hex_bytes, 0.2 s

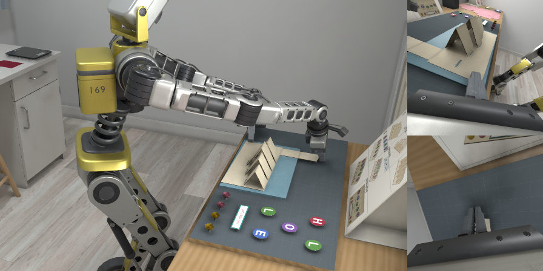R 441 781 1454, 29 93 24, -25 32 -92, 4. L 201 777 1574, -8 44 -90, -99 1 10, 0. Base. Camera 817, 1 44 90, 100 -3 0

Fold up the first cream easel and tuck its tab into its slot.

7CA7F67F2800800800EFC800800800800800800FFF800800800
